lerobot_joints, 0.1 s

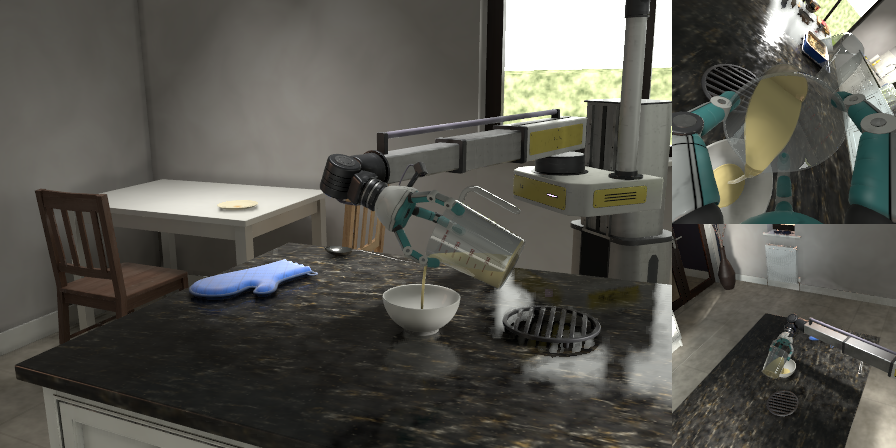R joints -29 249 249 66 -105 -12, 712 615 197, -65 65 -39, 68 73 9, 109, tips 0 -63 146, 55 35 147, -51 29 147. Torso joints 725. Camera 1269 1739 509, -28 -93 -23, -96 29 -3
{"j1.pos": -28.9, "j2.pos": 248.9, "j3.pos": 248.9, "j4.pos": 66.0, "j5.pos": -104.5, "j6.pos": -12.3, "grip.pos": 77, "thumb_x.pos": 0.0, "thumb_y.pos": -62.5, "thumb_z.pos": 146.4, "index_x.pos": 55.4, "index_y.pos": 34.5, "index_z.pos": 146.9, "middle_x.pos": -51.4, "middle_y.pos": 29.5, "middle_z.pos": 146.7, "t1.pos": 724.5}

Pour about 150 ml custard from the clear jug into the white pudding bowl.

{"j1.pos": -28.8, "j2.pos": 249.0, "j3.pos": 249.0, "j4.pos": 66.9, "j5.pos": -104.8, "j6.pos": -12.1, "grip.pos": 66, "thumb_x.pos": 0.0, "thumb_y.pos": -33.1, "thumb_z.pos": 144.1, "index_x.pos": 15.1, "index_y.pos": 9.0, "index_z.pos": 140.0, "middle_x.pos": -12.4, "middle_y.pos": 7.2, "middle_z.pos": 137.8, "t1.pos": 724.6}
